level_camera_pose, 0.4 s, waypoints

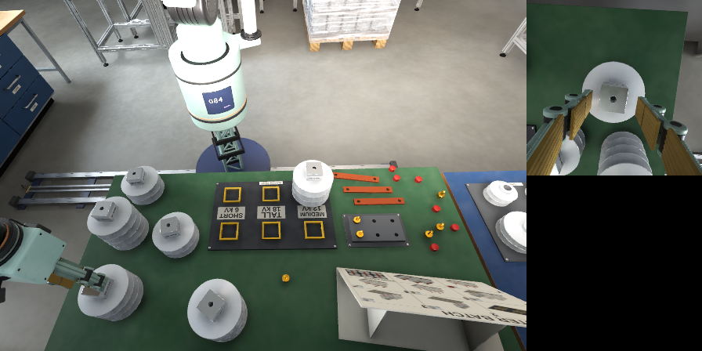R -480 650 156, 0 100 0, -100 0 10, 73. Base. Camera 852, -5 82 57, 100 6 0
R380663289500600500400500510073 B500500500

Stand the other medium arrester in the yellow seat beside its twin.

R380675289500600500401500511073
